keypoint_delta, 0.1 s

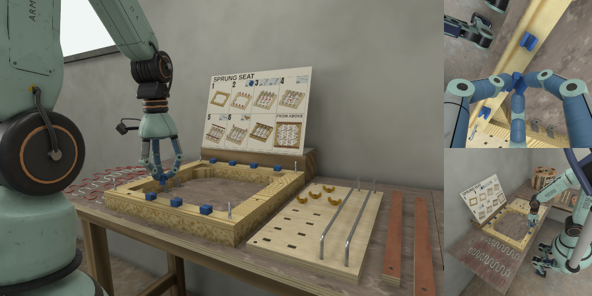R -157 178 662, 1 100 -1, 57 0 82, 19, tips 0 -16 145, 16 8 146, -16 9 146. Base. Camera 283, -1 18 98, 100 4 0

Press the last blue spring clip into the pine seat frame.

R455501529504500514487500490t500512494i481493490m518492491 B500500500
